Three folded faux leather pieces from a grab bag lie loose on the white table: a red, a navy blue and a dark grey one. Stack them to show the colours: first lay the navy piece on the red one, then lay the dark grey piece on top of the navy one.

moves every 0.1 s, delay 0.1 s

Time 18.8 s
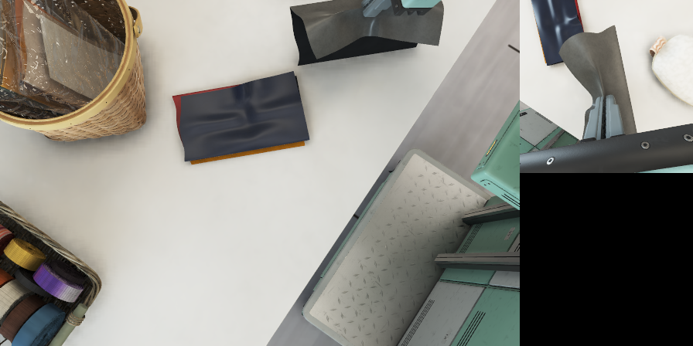C580 R536669339469595495482500598002e576542297

R454490463
R450498463499500501500
R448500463
R449500463
R450500463
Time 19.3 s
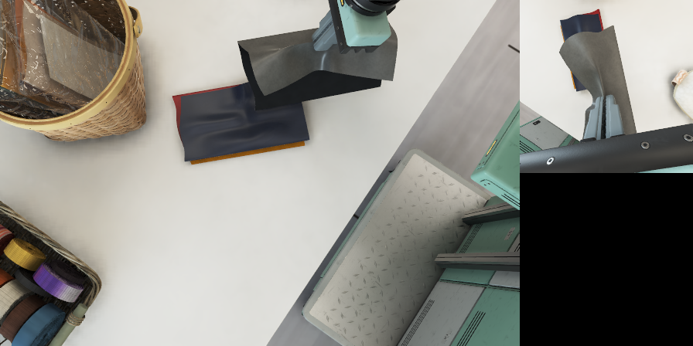C580 R516666324469595494482500598002e573543291

R453500465500500501500
R458500469
R466500476
R475499482
R486499489
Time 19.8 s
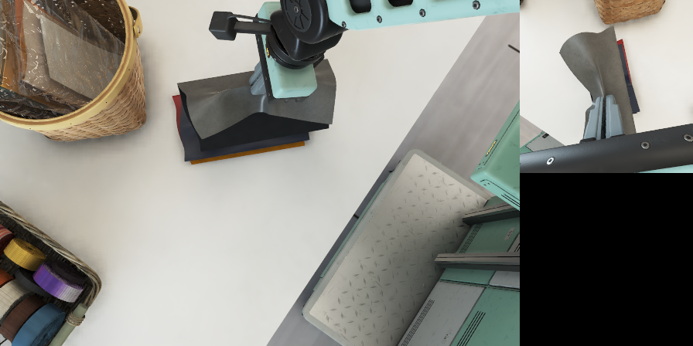C580 R495666309469595494482500598002e562546285

hold
hold
hold
hold
hold
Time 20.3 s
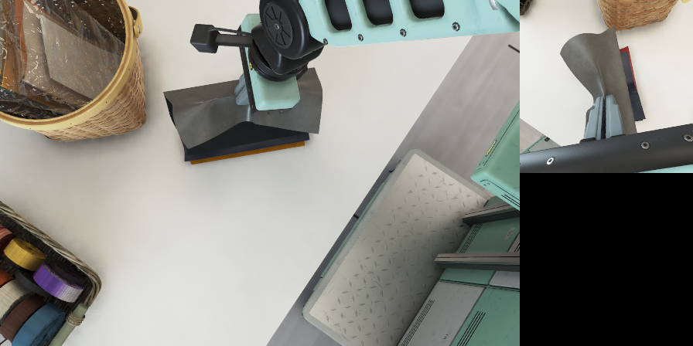C580 R491666306468595494482500598002e561547283

hold
hold
hold
hold
hold
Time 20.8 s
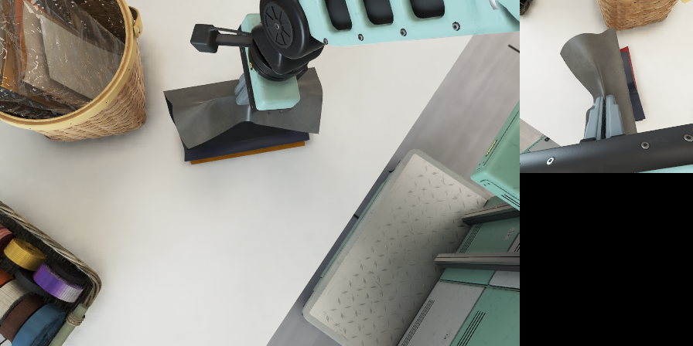C580 R492666306468595494482500598002e561547283

hold
hold
hold
hold
hold
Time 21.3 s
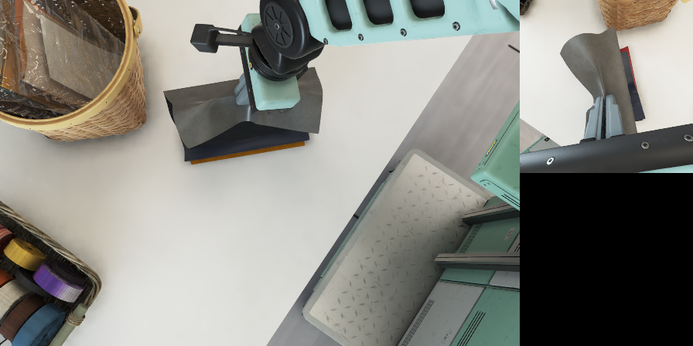C580 R492666306468595494482500598002e561547283

hold
hold
hold
hold
hold
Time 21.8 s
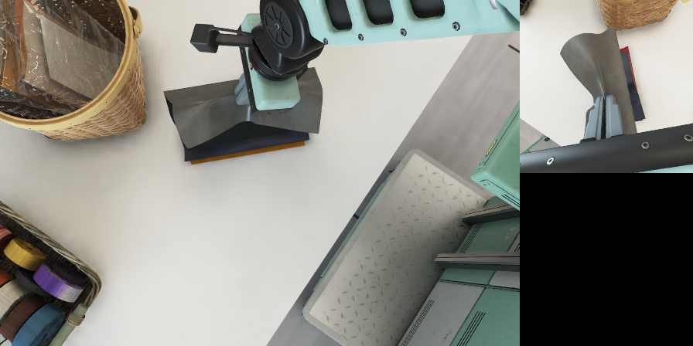C580 R492666306468595494482500598002e561547283

hold
hold
hold
hold
hold
